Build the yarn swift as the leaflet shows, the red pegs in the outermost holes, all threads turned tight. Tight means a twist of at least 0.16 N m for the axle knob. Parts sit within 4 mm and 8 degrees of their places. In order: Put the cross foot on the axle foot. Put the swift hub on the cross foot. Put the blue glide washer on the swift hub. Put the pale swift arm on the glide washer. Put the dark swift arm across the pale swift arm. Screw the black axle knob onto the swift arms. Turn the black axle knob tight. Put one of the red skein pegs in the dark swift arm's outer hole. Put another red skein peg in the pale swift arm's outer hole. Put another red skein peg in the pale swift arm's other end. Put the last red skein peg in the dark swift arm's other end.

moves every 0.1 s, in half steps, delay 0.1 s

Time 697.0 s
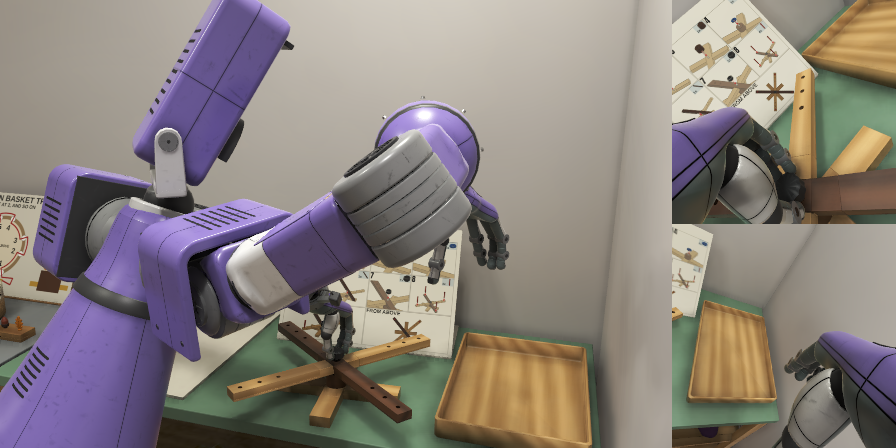C515 R544576488500600500576500565096t515488623i521606624m504606625r487607622e513529397 L499646567500600501443501418026t516475624i524434625m506434625r490460566e426589592

L500506500499570502500t502472491i498515496m499513495
L500504500498586499500t502473491i498515496m499513495r500500497
L498504499498598499500r500500497
L497504501497604501500
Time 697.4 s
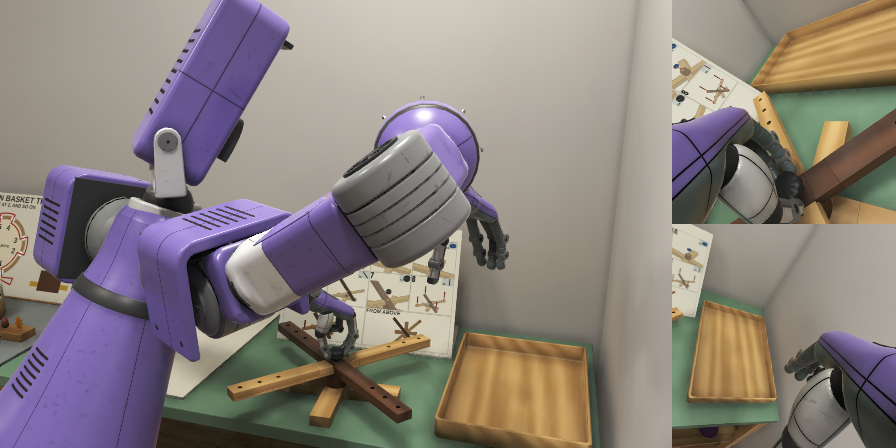C515 R544576488500600500576500565096t515488623i521606624m504606625r487607622e513529397 L499647567500600501409500458022t516473624i524435625m505435624r490460562e415586595

L497504501499608502500t501473490r500499497
L498504499496600499500
L498504499489590502500
L499506502492596502500r500499497
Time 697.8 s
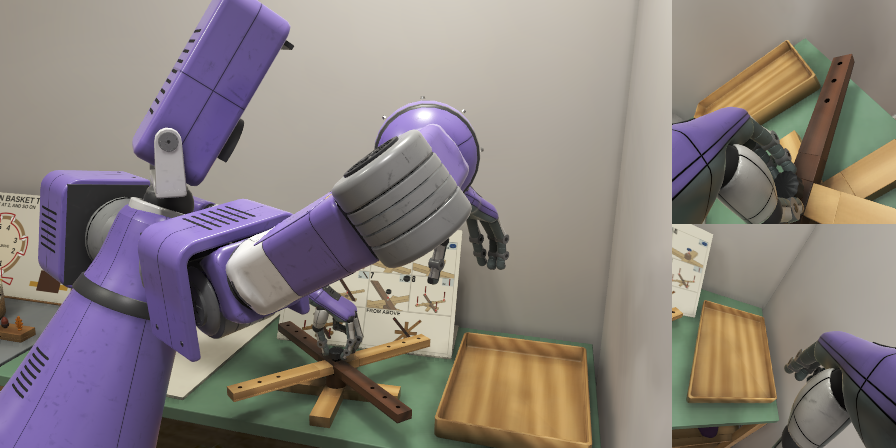C515 R544576488500600500576500565096t515488623i521606624m504606625r487607622e513529397 L499647567499600500405499530022t516472624i524435625m505435625r490459559e408578597

L501508503502612497500
L501506503505622493500
L502506501499614497500
L502506501499610502500
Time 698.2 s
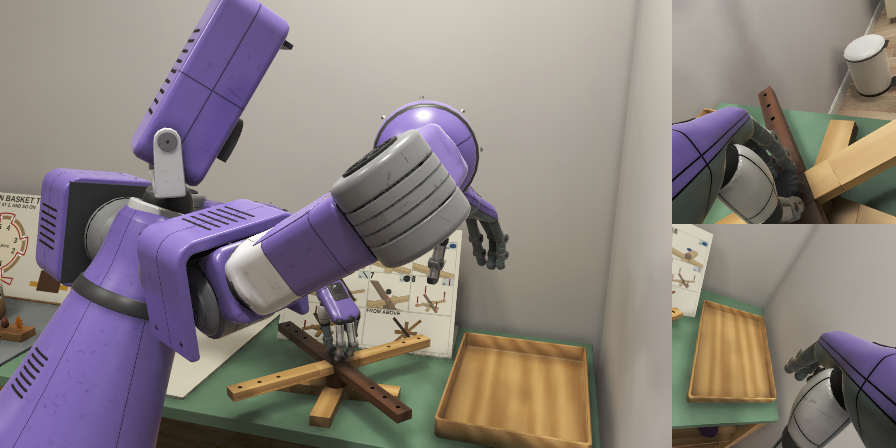C515 R544575488500600500576500565096t515488623i521606624m504606625r487607622e513529397 L499647567500600501453499588022t517472624i524435625m505435625r490458556e417581596

L502506501499608502500
L502506501500606500500t499475491i497516495r500499499
L502504501502606501500
L503504499502606501500
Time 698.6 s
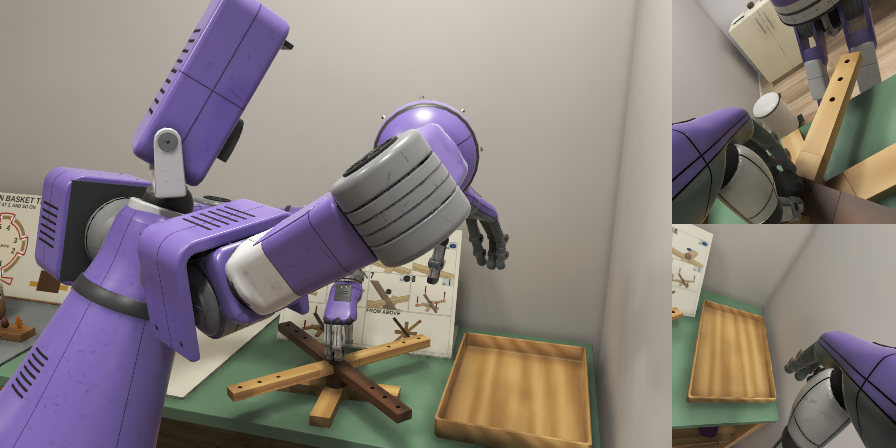C515 R544575488500600500576500565096t515488623i521606624m504606625r487607622e513529397 L499647567501600500527500596022t516472624i524435626m505435625r490457556e436585590

L503504499502606501500
L503504499502606501500
L503504499503606502500
L503504499503594502500
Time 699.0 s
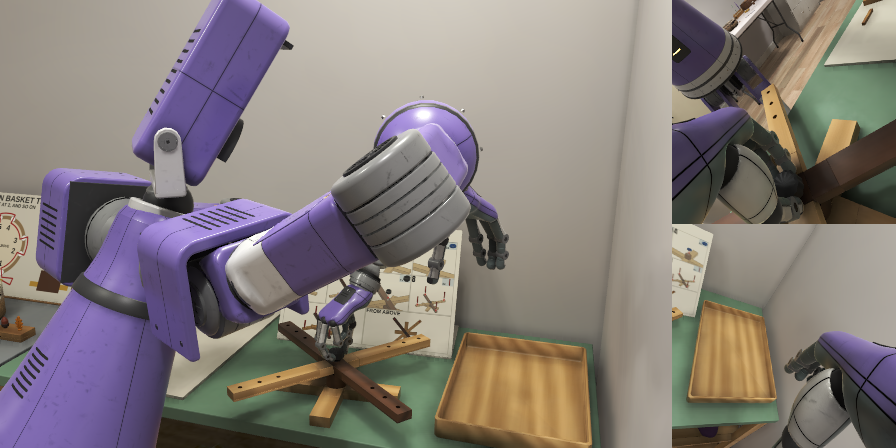C515 R544575488500600500576500565096t515488623i521606624m504606625r487607622e513529397 L499647567501600499586499551022t516472624i524435626m505435625r490457555e451584581

L503504499502584501500
L501504498502552501500
L501504498502522501500
hold
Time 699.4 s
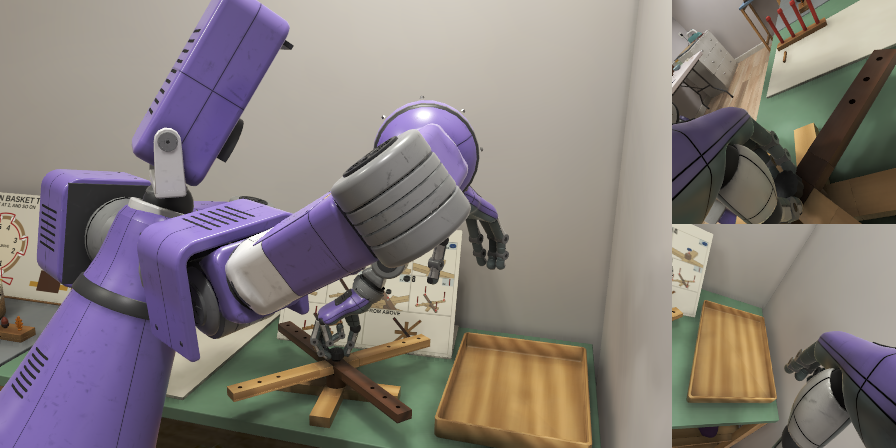C515 R544575488500600500576500565096t515488623i521606624m504606625r487607622e513529397 L499647567501600500600499505022t515472623i524435626m505435625r490457555e456583577

hold
L500500500500500500500
hold
hold
hold
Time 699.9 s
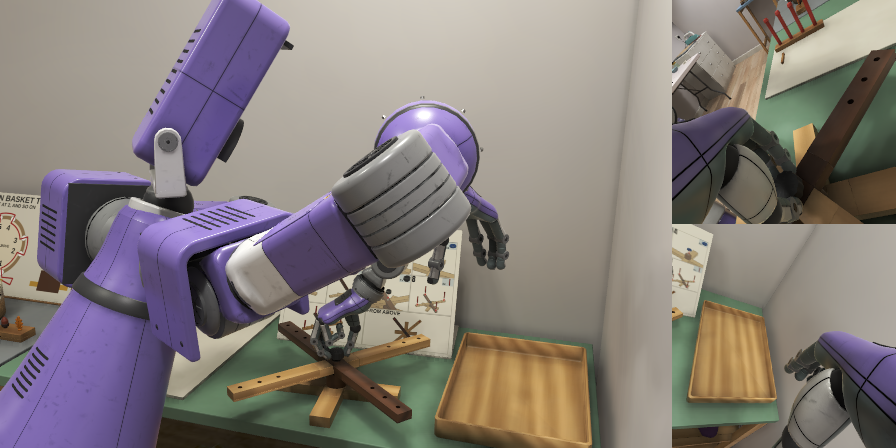C515 R544575488500600500576500565096t515488623i521606624m504606625r487607622e513529397 L499647567501600500600499505022t515472624i524435626m505435625r490457555e456582578

L500500500
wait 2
Lt499475491i498516494m501514495
Lt499481494i498512496m501511496
L501502498t500493499i499504499m500504499
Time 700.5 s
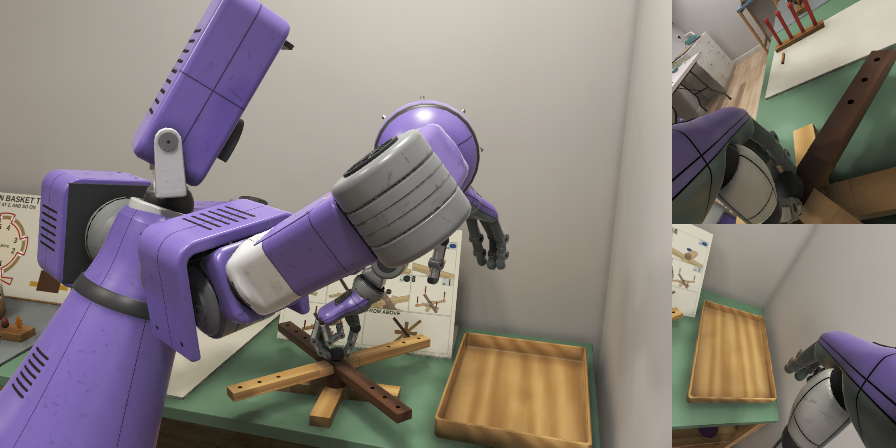C515 R544575488500600500576500565096t515488623i521606624m504606625r487607622e513529397 L499647567501600500600499505022t514472624i524435625m506434625r490457555e456583578

Lt501500500i500499500m499500500e507492497
L503502499501498503500t501501500i500498500m499499500
L503500499501494503500t501501500i500498500m500498500e508490496
L501500498500480500500t501502500i499498500m500498500e502494501
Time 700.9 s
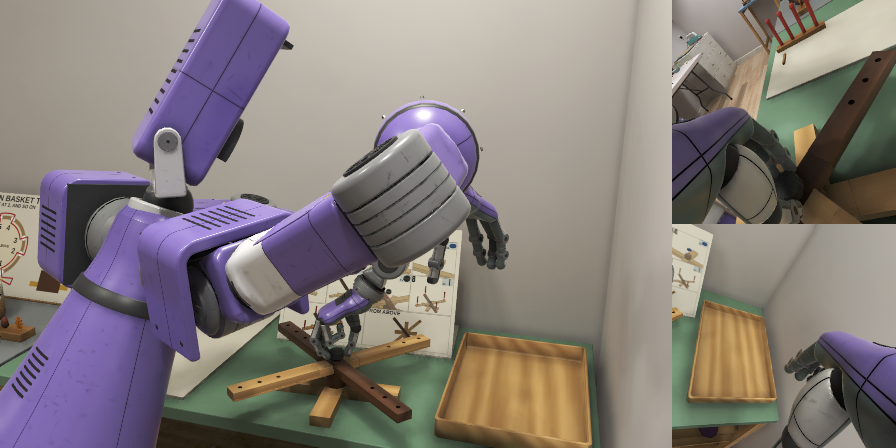C515 R544576488500600500576500565096t515488623i521606624m504606625r487607622e513529397 L499647567499600500600501506026t515474624i524433626m505432625r490457555e456581577

L501498498500464500500t500505500i499494500m500495500r500501502e498490503
L500498500500442500500t500506500i499492499m500493499r500501505e492492509
L502498501500422500500i500494500m501495500r500503506
L501500503500404500500i500498500m501498500r500502507
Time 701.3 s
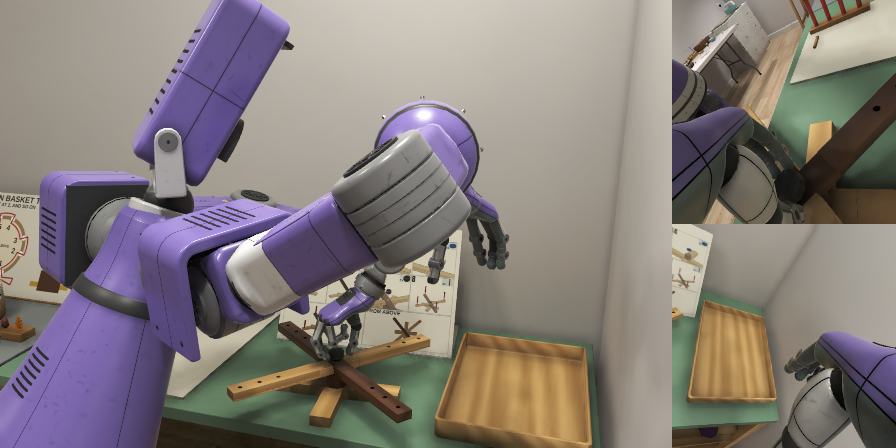C515 R544576488500600500576500565096t515488623i521606624m504606625r487607622e513529397 L499647567499600501593500536038t515479624i523426625m505426625r490458559e456580578

L499500502500396500500i500501500r500501505e447510539
L497500501500394500500r500500504
L497498501500394500500
L497500501498394499500
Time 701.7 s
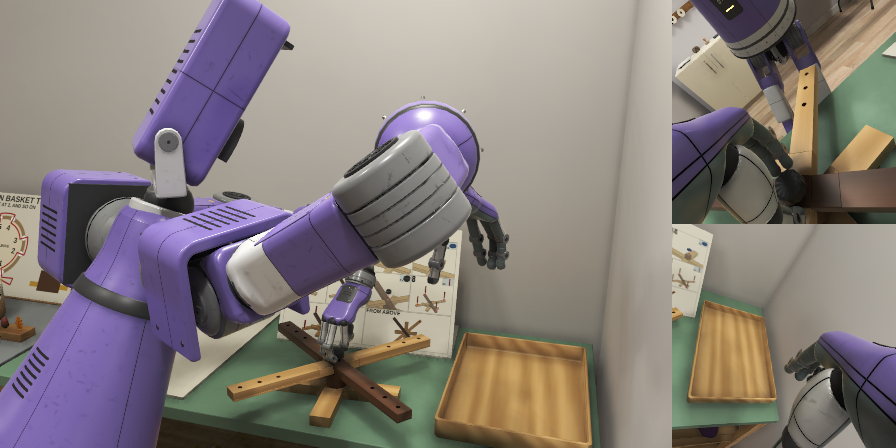C515 R544576488500600500576500565096t515488623i521606624m504606625r487607622e513529397 L499647567499600501543500590040t515480624i523425625m506425625r490460565e446582585

L499500502499394497500
L499500502501392498500e399496537
L497500501501394498500
L498500499499398497500e414480523
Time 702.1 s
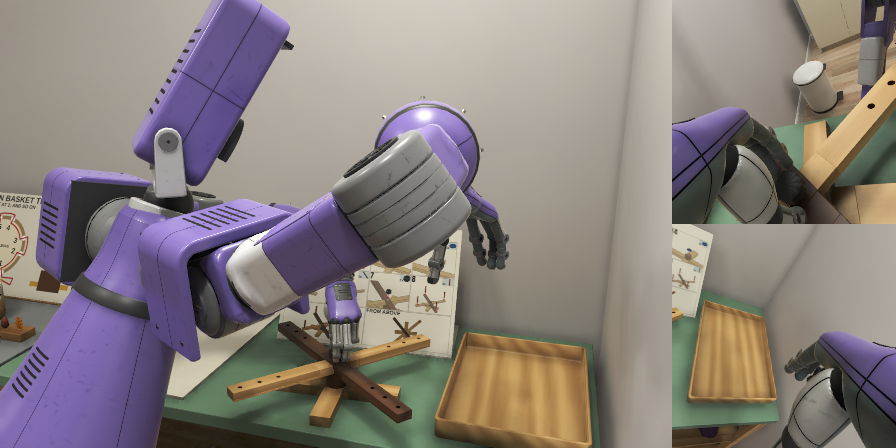C515 R544575488500600500576500565096t515488623i521606624m504606625r487607622e513529397 L499647567498600501468498595040t515480624i523425625m506425625r490460566e427583593

L498500499499406497500
L498498499499416497500
L499500497499424497500
L498500496498428499500e479474505
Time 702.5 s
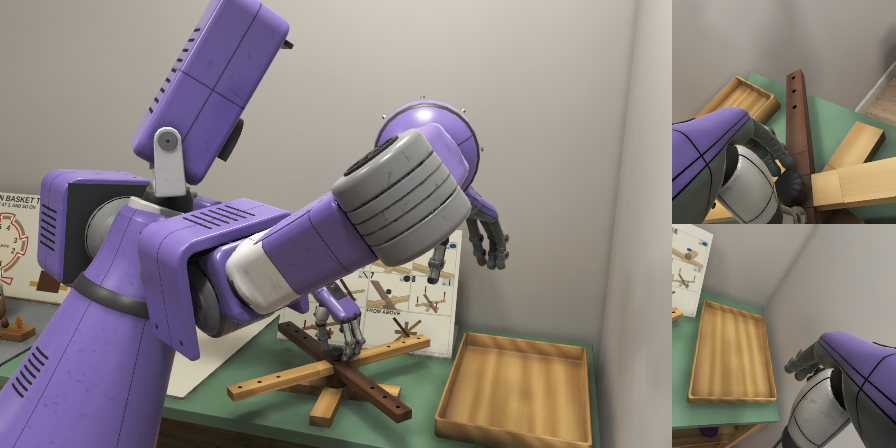C515 R544576488500600500576500565096t515488623i521606624m504606625r487607622e513529397 L499647567499600501421498562040t515480624i523425625m506425625r490460566e412579597

L498500496500430500500
L499500497500428500500
L501500498500426500500
L502500501500416500500
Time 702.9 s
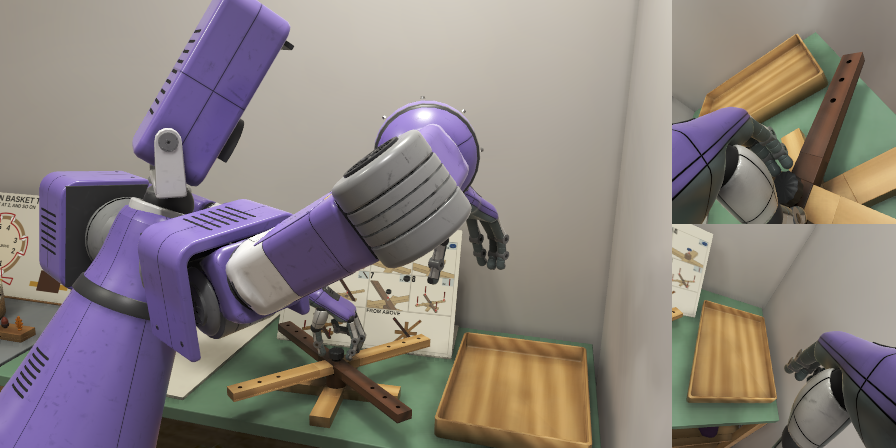C515 R544576488500600500576500565096t515488623i521606624m504606625r487607622e513529397 L499647567499600500400499509040t515480624i523425625m506425625r490460566e409577598

L502498501501402498500e533538491
L503498499501394498500
L503500499503392499500e578538478
L501502498502402501500
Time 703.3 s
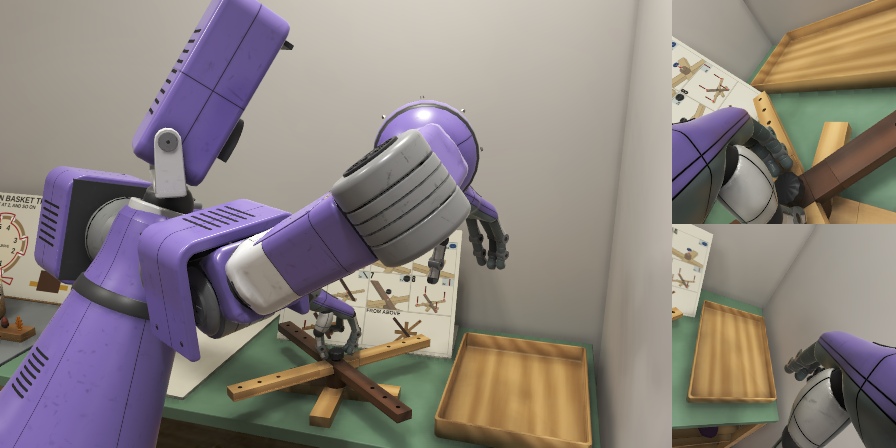C515 R544575488500600500576500565096t515488623i521606624m504606625r487607622e513529397 L499647567500600499419499442040t515480624i523425625m506425625r490460566e415584596

L501500498502414501500
L498502499502430501500e564524474
L498502499502448501500
L500500500502470504500
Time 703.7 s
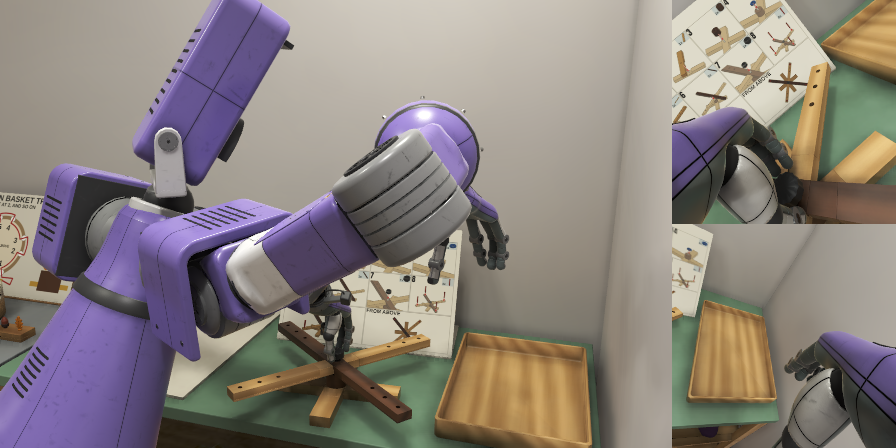C515 R544576488500600500576500565096t515488623i521606624m504606625r487607622e513529397 L499647567501600500463500407040t515480624i523425625m506425625r490460566e429591591

L500500500501486503500
hold
hold
Lm500501500
Lt500496500i500504500m500505500
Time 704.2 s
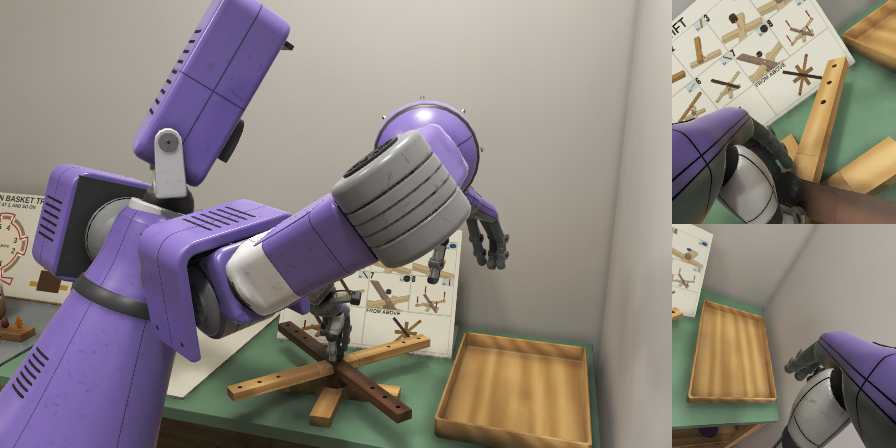C515 R544575488500600500576500565096t515488623i521606624m504606625r487607622e513529397 L499647567500600500472500404040t515480624i523425625m506425625r490460566e433592589

L499498502500502500500
L499498502500504500500i500504500m500505500
L499500502500504500500t500497500i500504500m500505500
L498500499500506500500t500497500i500504500m500505500
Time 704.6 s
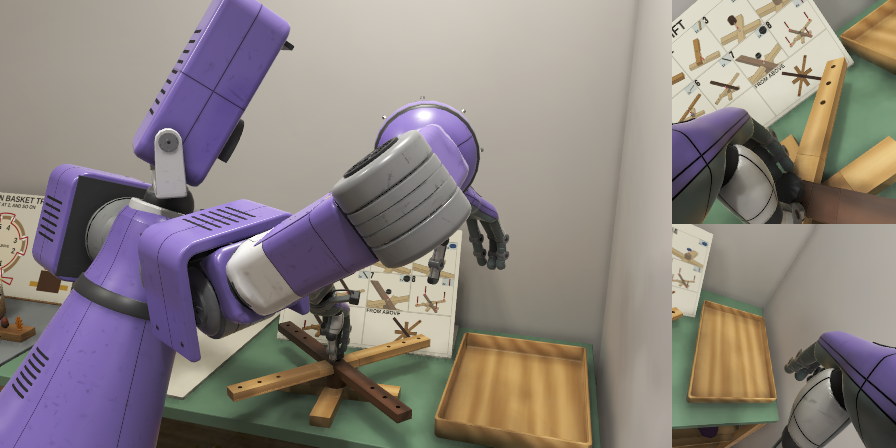C515 R544576488500600500576500565096t515488623i521606624m504606625r487607622e513529397 L499646567500600500470500404031t515477624i523430625m506431625r490460566e433592589

L500500500500510500500i500504500m500505500
L500500500500520500500t500497500i500504500m501500500
L498504499500530500500t500501500i500505500
L498506499500548500500t500498500i500501500m500503499
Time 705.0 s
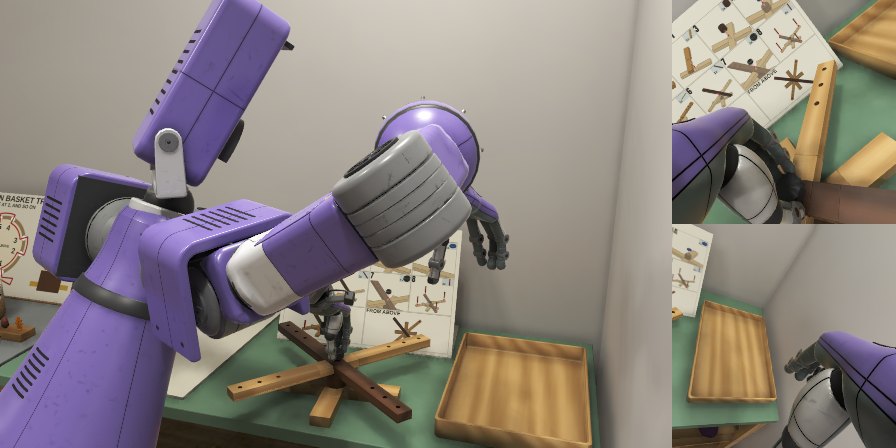C515 R544576488500600500576500565096t515488623i521606624m504606625r487607622e513529397 L499646567500600500460500408027t515475624i523433626m506433626r490460566e431591590

L500506500500566500500t501487497i499506498m499509497r500500498
L498504499497582501500t502475493i499511496m499514495r500500497
L498504499497594501500t502471490i498514495m499514494
L498504499497600501500r500500497
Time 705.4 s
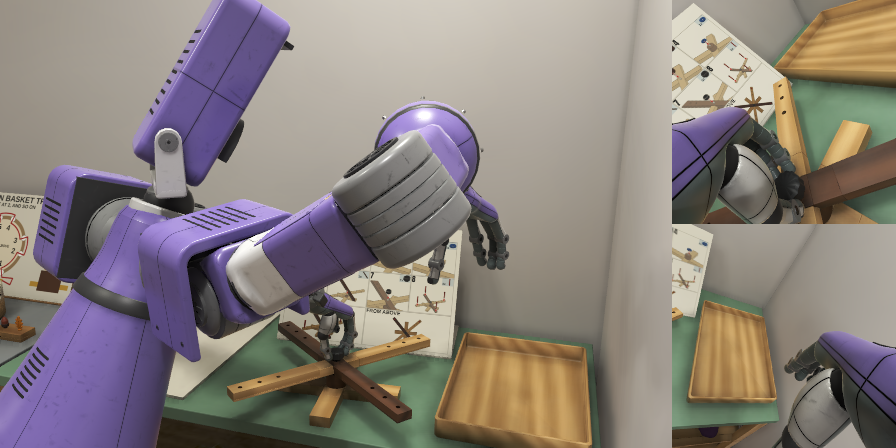C515 R544576488500600500576500565096t515488623i521606624m504606625r487607622e513529397 L499647567499600500422500438023t516473624i524434625m506436625r490460563e420588594

L498504499498602499500t502472490i498515496m500514495r500500497
L497504501498600499500i498515495
L497504501497600501500r500499497
L498504499493596503500
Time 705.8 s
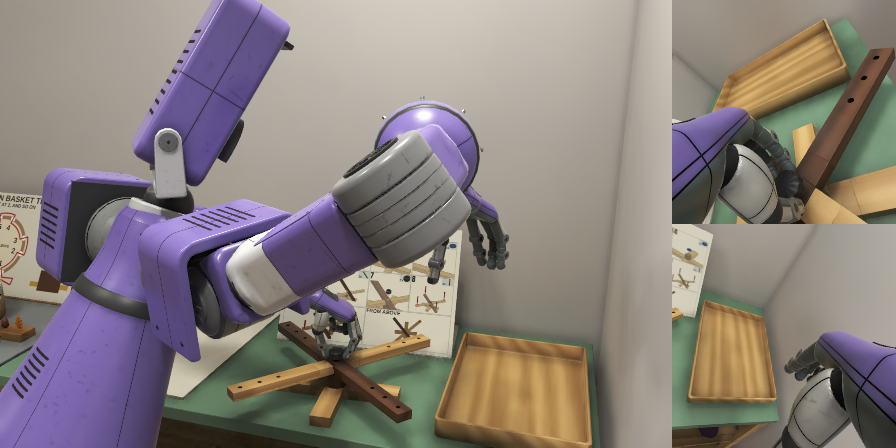C515 R544576488500600500576500565096t515488623i521606624m504606625r487607622e513529397 L499647567500600501400500506023t516473624i523434625m506436625r490460560e408581597

L499506502493592503500
L499506502500602500500t501473490r500499498
L499506502503608499500
L499506502500606500500
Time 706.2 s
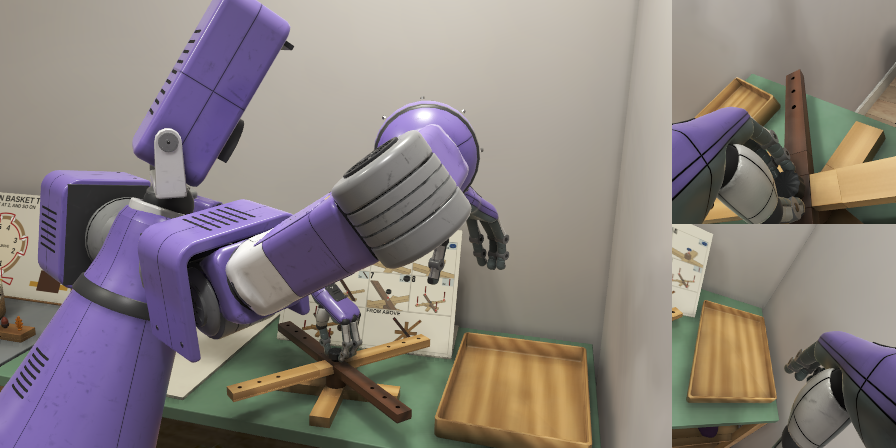C515 R544576488500600500576500565096t515488623i521606624m504606625r487607622e513529397 L499648567500600501428499569023t517473624i523434625m506436625r490458557e412579597

L499506502499604502500i498516495r500499499
L499506502499602502500
L501506503501602503500
L501504503501602503500
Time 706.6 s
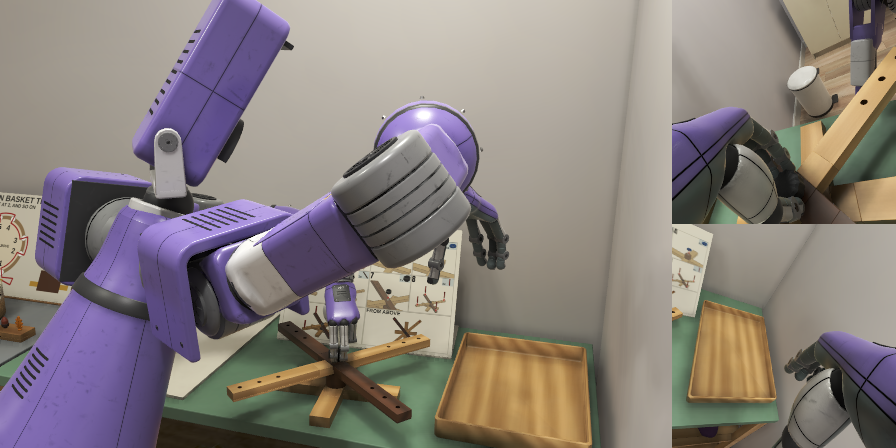C515 R544575488500600500576500565096t515488623i521606624m504606625r487607622e513529397 L499648567501600500493500600022t517472624i523434625m506436625r490457556e427584593

L501504503503602502500
L501506503503602502500
L501506503503600502500
L501504503502602501500
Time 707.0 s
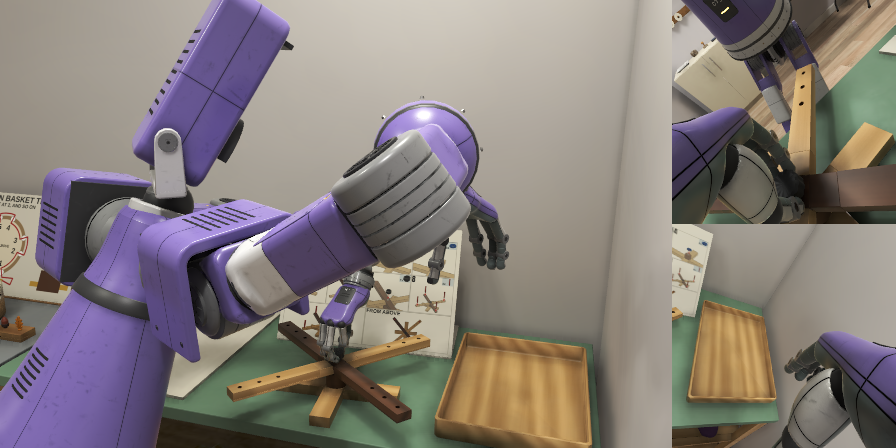C515 R544575488500600500576500565096t515488623i521606624m504606625r487607622e513529397 L499648567501600499562500579022t517472624i523434625m506436625r490457556e445585585

L501504503502600501500
L502504501503594502500t499473490
L502502501504586501500
L503502502503558499500
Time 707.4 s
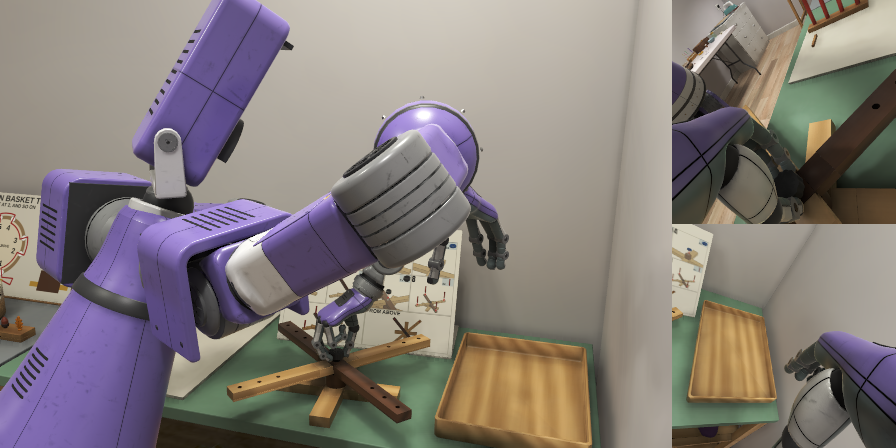C515 R544576488500600500576500565096t515488623i521606624m504606625r487607622e513529397 L499648567500600499598500521022t515472624i523434625m506436625r490457556e455584578

L503502502502526501500
L502502501
hold
L500500500500500500500
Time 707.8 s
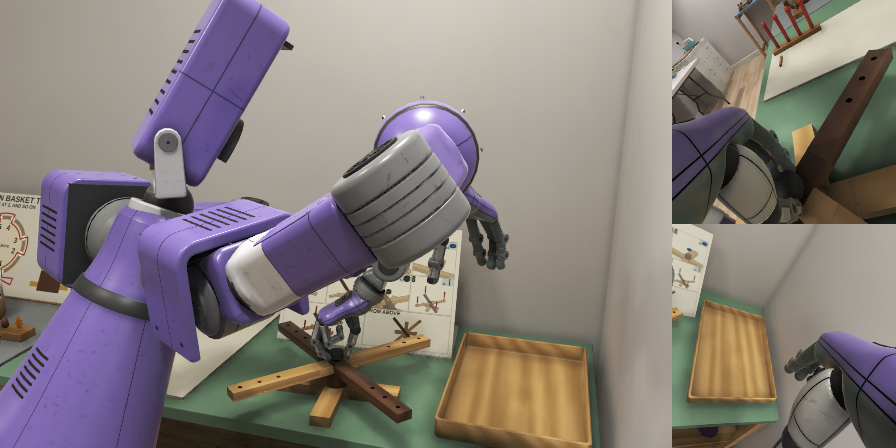C515 R544576488500600500576500565096t515488623i521606624m504606625r487607622e513529397 L499648567499600499600501502022t514473624i523434625m506436625r490457556e456583577

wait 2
Lt503473490
hold
Lt501486496i499508498m500507497
L502500501501498498500t499500500i500501500m500501500
L503500499t500501500i500499500m500499500e502486501
L504498501502496497500t500501500i500498500m500499500e503482502
L504496501501486498500t500501500i500498500m500498500e502480501
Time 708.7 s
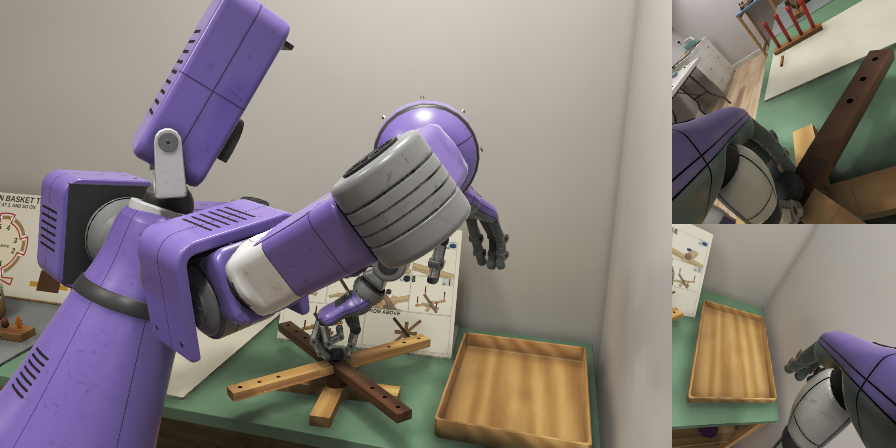C515 R544575488500600500576500565096t515488623i521606624m504606625r487607622e513529397 L499647567499600500600501503026t514475624i524433625m506434625r490457556e456582577

L503496499501472498500t500502500i500498500m500498500e501482503
L502496501501452498500t500507500i500493500m500493500r500501504
L500498500498432499500t501506500i500492500m500493499r500502506
L499500502498412499500t501504500i500495500r500502507e470510523
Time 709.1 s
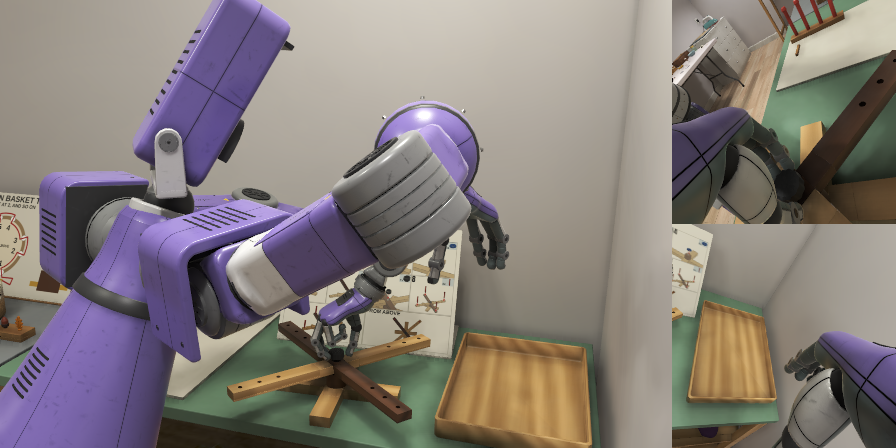C515 R544575488500600500576500565096t515488623i521606624m504606625r487607622e513529397 L499647567500600501599499517031t514476624i524430625m506430626r490457556e456579578

L499500502498398499500i500501500m500499500r500501505
L499500502498388499500i500502500r500501504
L497502501497388501500
L497500501498386499500
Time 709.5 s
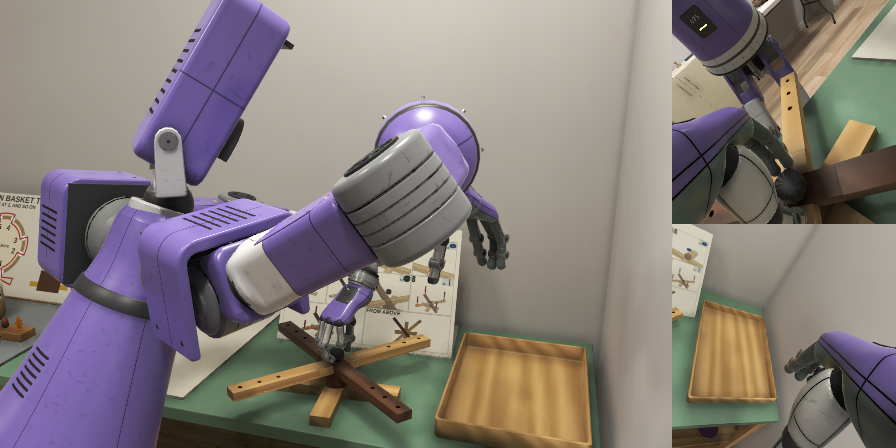C515 R544575488500600500576500565096t515488623i521606624m504606625r487607622e513529397 L500647567501600501567499574041t515481624i524425625m506425625r490459564e447582584

L497498501498384499500e398502549
L497498501498386499500
L497498501498386499500e397488534
L498500499498392496500
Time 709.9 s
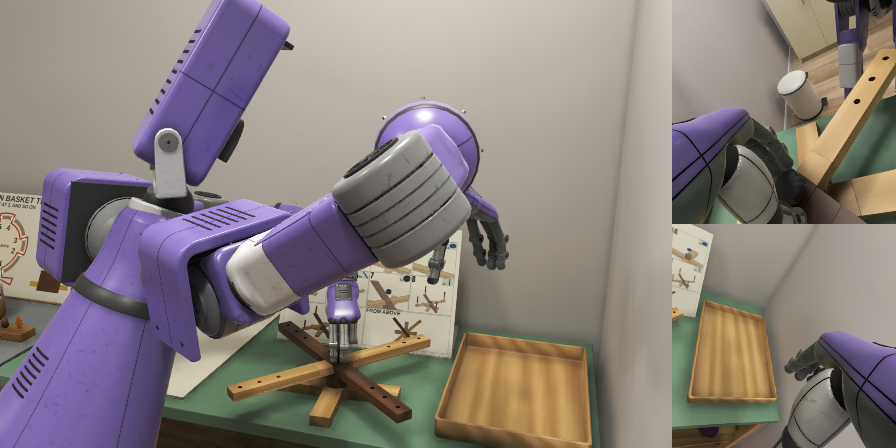C515 R544576488500600500576500565096t515488623i521606624m504606625r487607622e513529397 L499647567499600502482498598041t515481624i524425625m506425626r490460566e428583593

L498500499499404497500
L498502499499414497500e446476511
L499500497499420497500
L499498497498428499500e479472505
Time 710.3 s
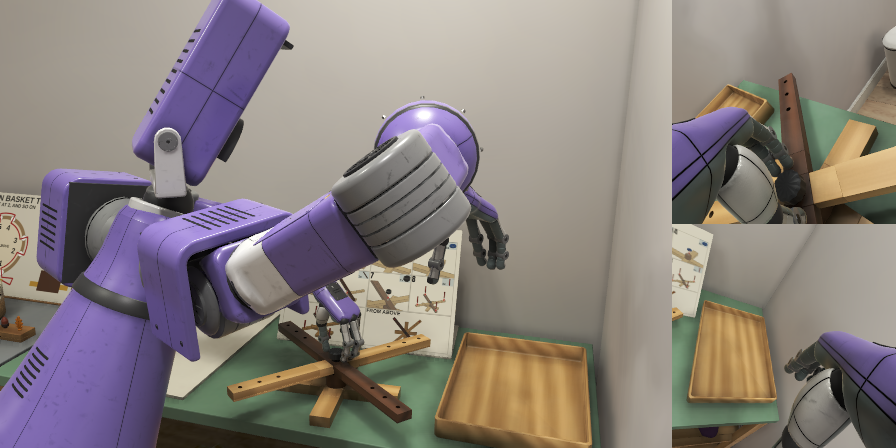C515 R544576488500600500576500565096t515488623i521606624m504606625r487607622e513529397 L499647568500600502422499562041t515481624i524425625m506425626r490460566e412579597

L498498496498430499500
L499500497498430499500
L499500497498422499500
L502500501500414500500
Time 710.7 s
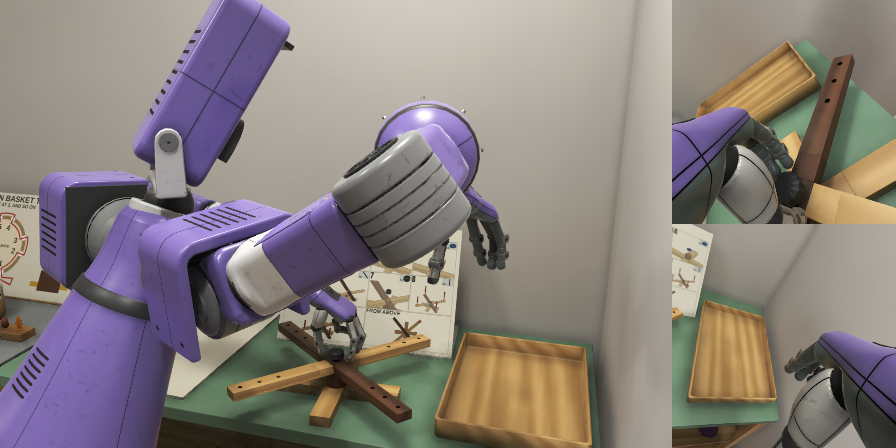C515 R544576488500600500576500565096t515488623i521606624m504606625r487607622e513529397 L499647567500600501401500516041t515481624i524425625m506425626r490460566e408577598

L503500499501404498500e535538492
L503500499501394498500
L503498499501388498500
L503500499500388500500e595540468
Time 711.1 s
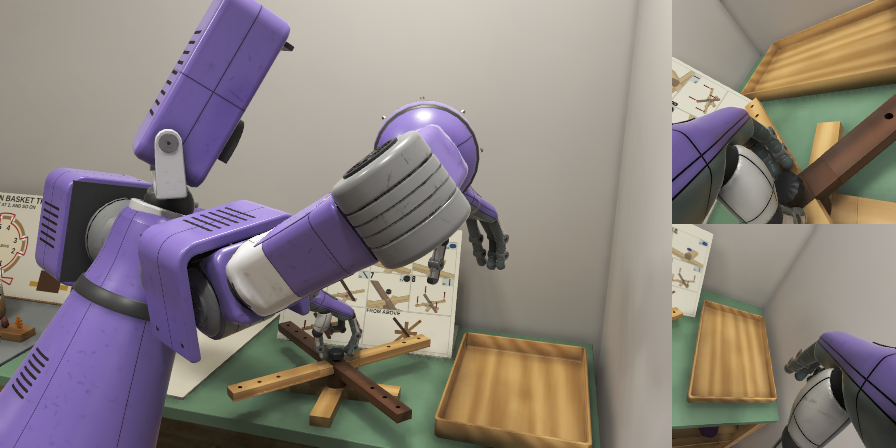C515 R544576488500600500576500565096t515488623i521606624m504606625r487607622e513529397 L499647567500600500413500451041t515481624i524425625m506425626r490460566e415585596

L500502500502396501500
L500502500501412503500
L498502499501430503500e561516471
L498500499501450503500e548494480
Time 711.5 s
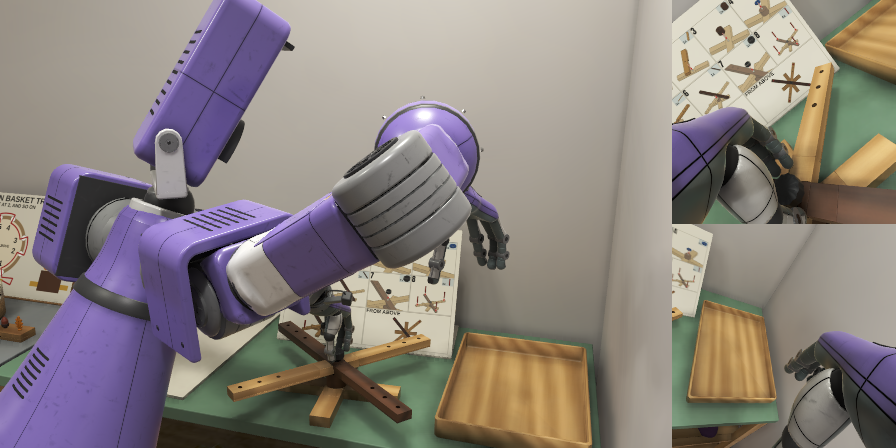C515 R544576488500600500576500565096t515488623i521606624m504606625r487607622e513529397 L499647567501600500468500405041t515481624i524425625m506425626r490460566e431593589

L500500500502472501500
hold
L498502499
hold
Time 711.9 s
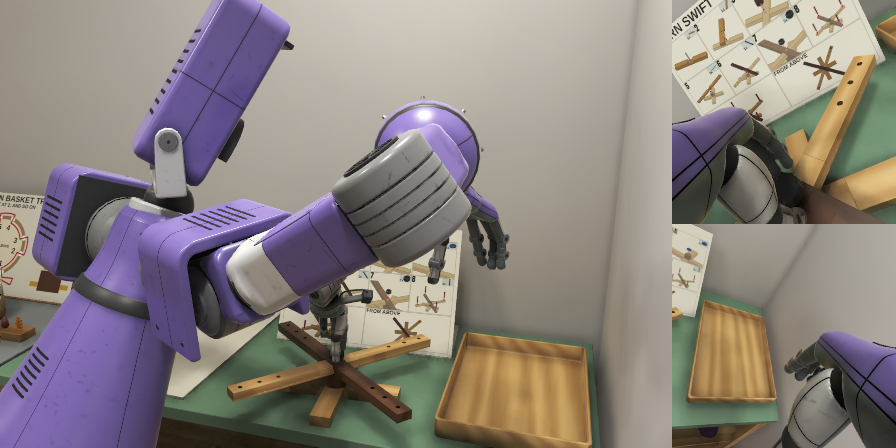C515 R544575488500600500576500565096t515488623i521606624m504606625r487607622e513529397 L499647567501600501491501400041t515481624i524425625m506425626r490460566e437593587

Lt500499500i500502500m500502500
L500500500499500502500t500496500i500505500m500505500
L499498502498502503500i500505500m500505500
Lt500496500i500505500m500505500
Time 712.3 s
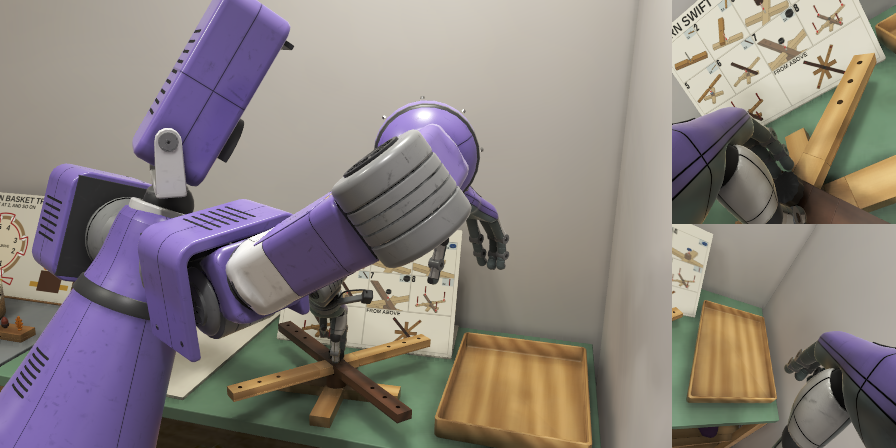C515 R544576488500600500576500565096t515488623i521606624m504606625r487607622e513529397 L499647567500600500491500400035t515479624i524429625m506428626r490460566e437593587

L499500502500504500500t500497500i500505500m500505500
L498500499500508500500t500497500i500505500m500505500
L498500499500512500500t500497500i500505500m500506500
L500500500500520500500t500496500i500500499m500500499
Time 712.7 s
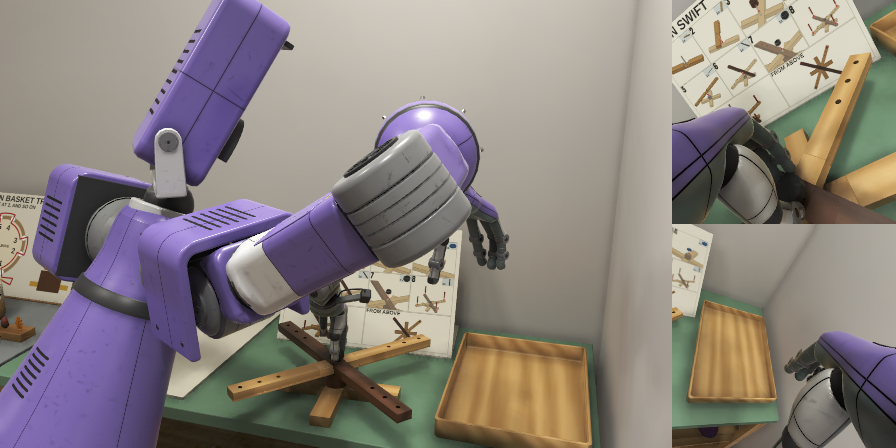C515 R544576488500600500576500565096t515488623i521606624m504606625r487607622e513529397 L499646567500600500487500401027t515476624i524433626m506433626r490460566e436592587

L499504497500532500500t500498500i500503499m500503499
L499508497500550500500t501487497i499508498m500508497r500499498
L500510500500566500500t501477493i498514496m500513495r500500497
L498508499497578501500t502472490i497516495m500515494
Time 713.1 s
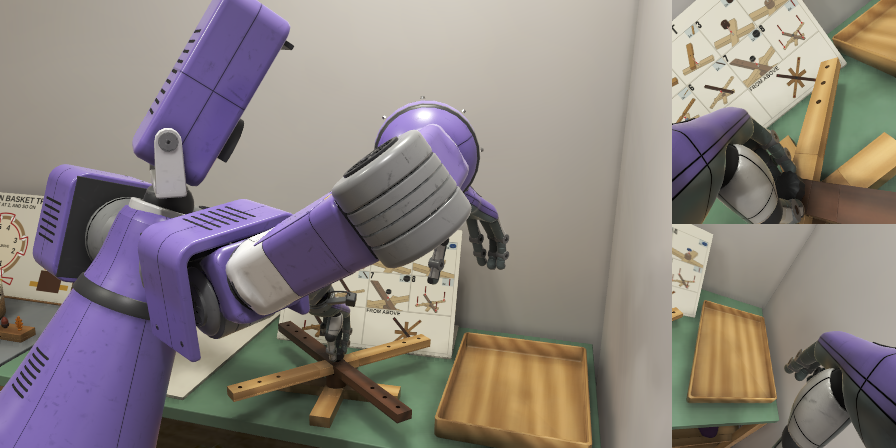C515 R544576488500600500576500565096t515488623i521606624m504606625r487607622e513529397 L499647567500600501460500408024t516474624i524435625m506435625r490460565e432590590

L498508499497580501500r500500497
L498508499498584499500t502472490r500500497
L497508501500584500500i498515495m500515494
L497508501499584502500r500499497
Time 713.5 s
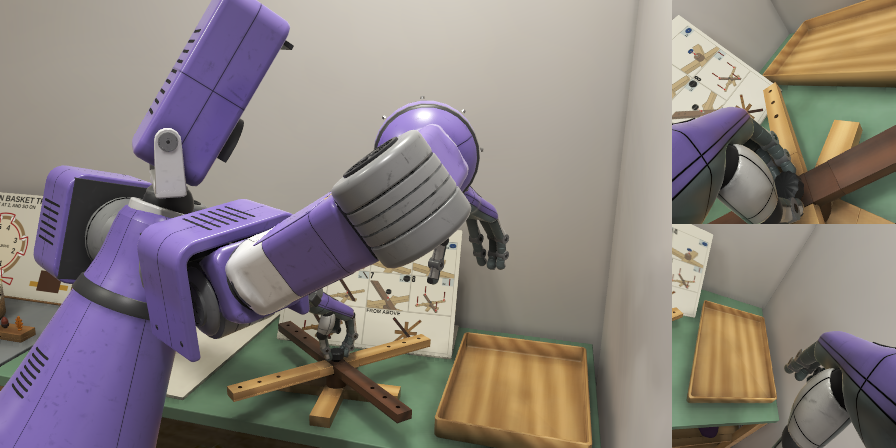C515 R544576488500600500576500565096t515488623i521606624m504606625r487607622e513529397 L499647567500600500416500446022t516473624i523436625m506435625r490460561e418586595

L497508501497584501500
L497510501497584501500
L497510501497578501500r500499498
L497508501498552499500
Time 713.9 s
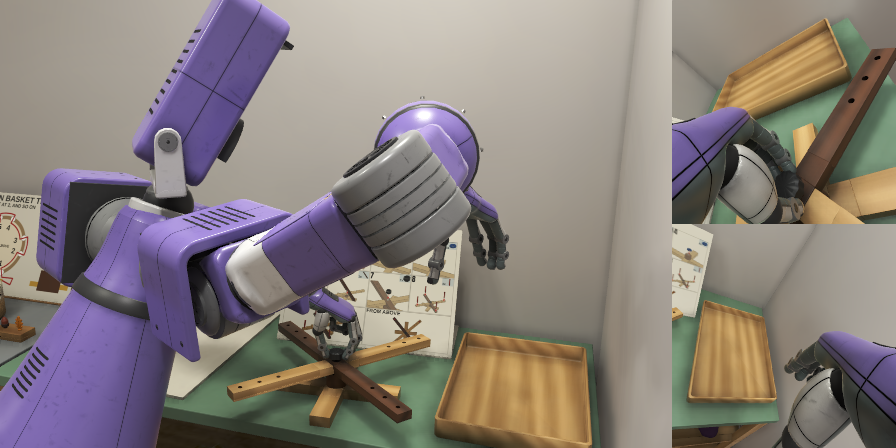C515 R544576488500600500576500565096t515488623i521606624m504606625r487607622e513529397 L499648567499600501400499503022t516473624i524436625m507435625r490459558e409580597

hold
L497508501499504502500m499514495r500499498
hold
hold
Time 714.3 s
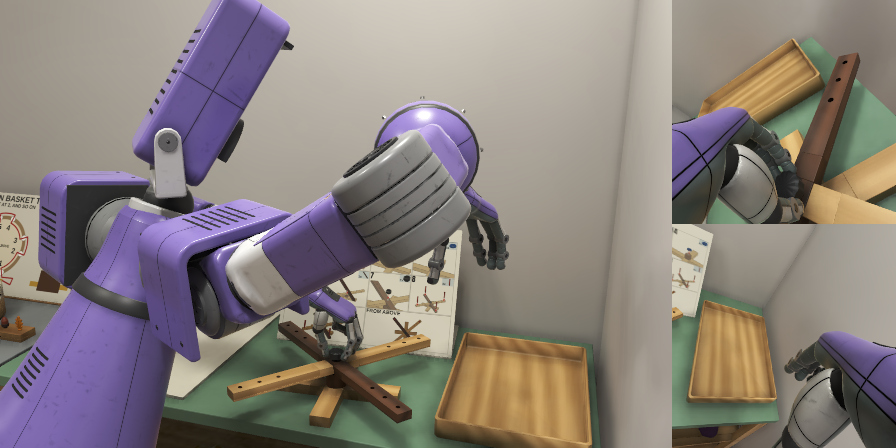C515 R544576488500600500576500565096t515488623i521606624m504606625r487607622e513529397 L499648567500600500402500519022t516473624i524436625m506435625r490457556e408578597

L500500500500500500500
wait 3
L500502500t501474491i498514496
L499504502t501487497i499507499m500507498
L497508501499498502500t500501500i499500500m500500501
L497506501499496502500i500499500m500499500
L497504501501492503500t500501500i500498500m500498500
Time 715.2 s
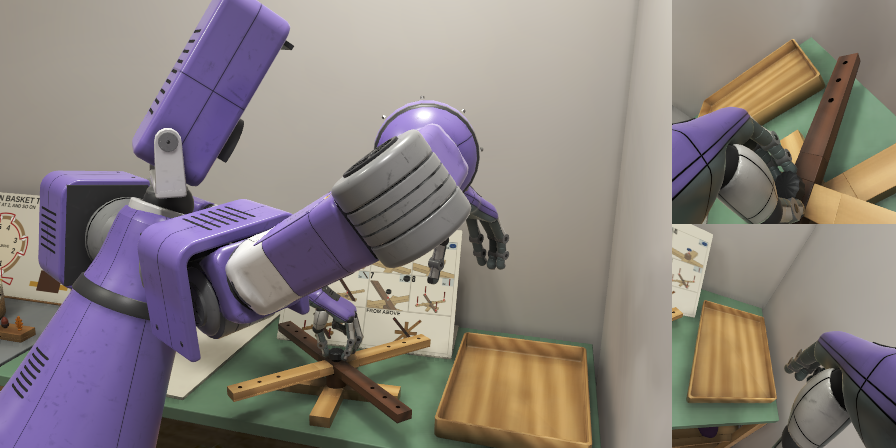C515 R544575488500600500576500565096t515488623i521606624m504606625r487607622e513529397 L499647567500600500402500519023t516474624i524435626m506435625r490457555e408578597

L497500501501480503500t500502499i500498499m500498499
L497500501500464500500t500503500i500497500m500497500
L498500499500442500500t500507500i500492499m500493499r500502504
L500500500500424500500t500505501i499491500m500493500r500503506
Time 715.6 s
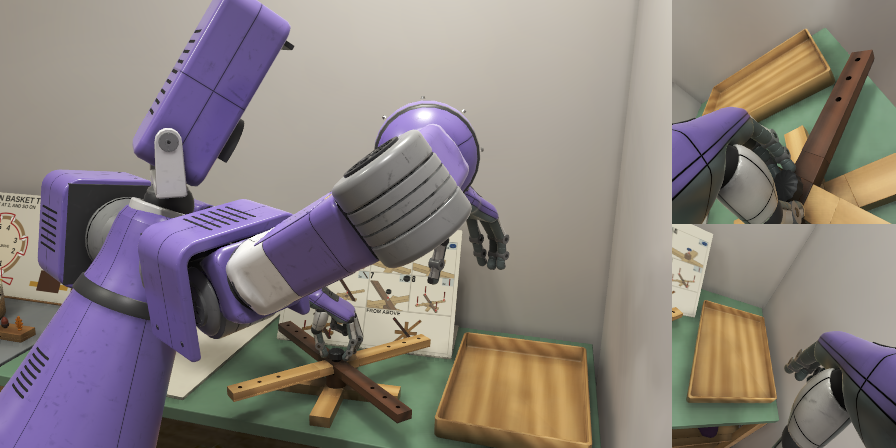C515 R544576488500600500576500565096t515488623i521606624m504606625r487607622e513529397 L498648567499600500400499504030t515476624i524432625m506431626r490457555e408579597

L502498501500420500500r500502508e536530490
L503498499503424499500i500499500m500499500
L503500499503424499500m500501500r500500504
L501502498502424501500i500502500e563526483
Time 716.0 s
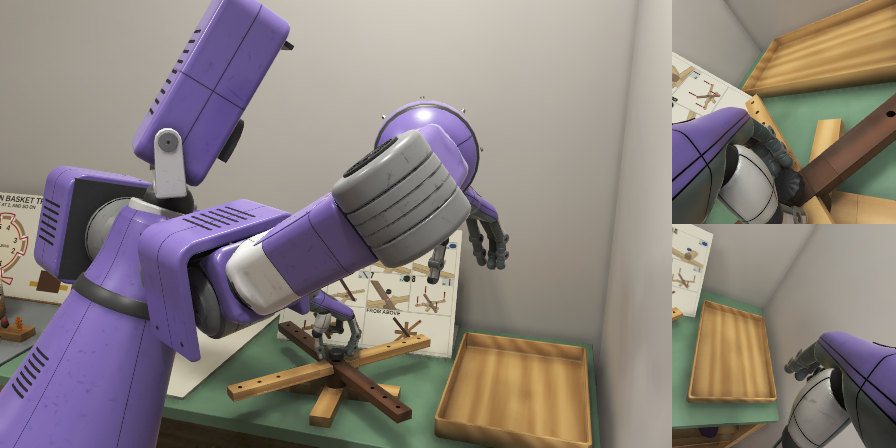C515 R544576488500600500576500565096t515488623i521606624m504606625r487607622e513529397 L498647567499600500412499452042t515481625i523424625m506424625r490460563e413586596

L501500498502424501500r500500502
L501500498502426501500
L499502497501438503500
L499500497501456503500e541512482
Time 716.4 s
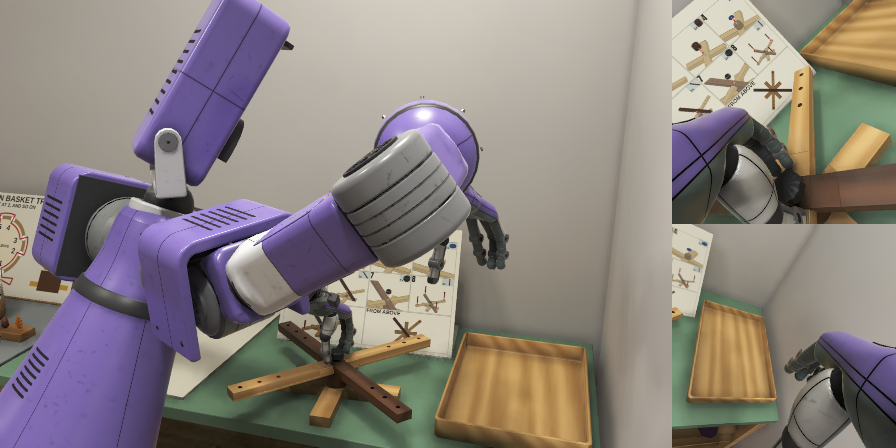C515 R544575488500600500576500565096t515488623i521606624m504606625r487607622e513529397 L499647567500600500444500417041t515481625i524425625m506425625r490460566e426592591

L501500498502476501500
hold
hold
hold
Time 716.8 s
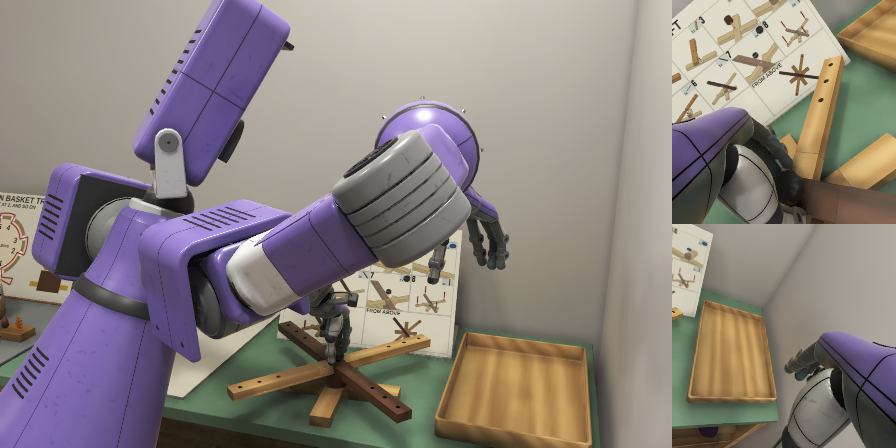C515 R544576488500600500576500565096t515488623i521606624m504606625r487607622e513529397 L499647567500600500469500405041t515481625i523426625m506425625r490460566e432594589

L500498500t500494499i500504500m500505500
L500496500498502499500
L500496500i500504500m500505500
L500498500500504500500t500497500i500504500m500505500
L500498500500506500500i500504500m500505500
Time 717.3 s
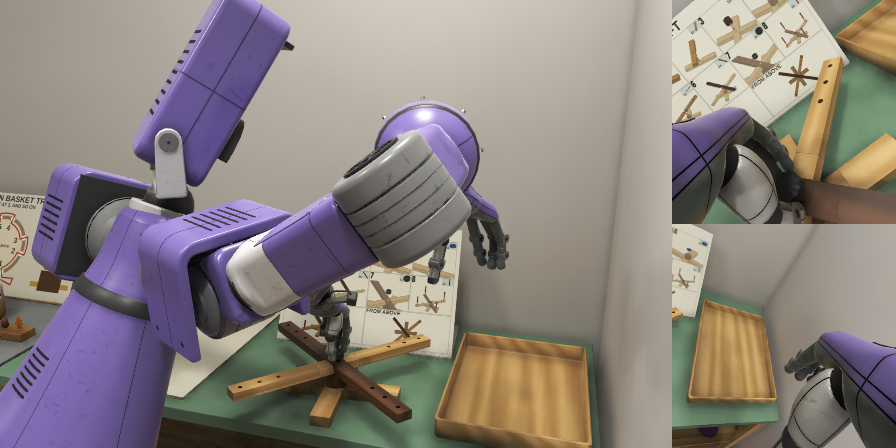C515 R544576488500600500576500565096t515488623i521606624m504606625r487607622e513529397 L499647567500600500468500405031t516476624i523429625m506430625r490460566e431593589

L500500500500510500500t499497500i500504500m500505500
L500502500500518500500t499501500i500504500m500500499
L500506500500530500500t500495499i500502499m500503498
L500510500500544500500t501483496i499507498m500508497r500500497
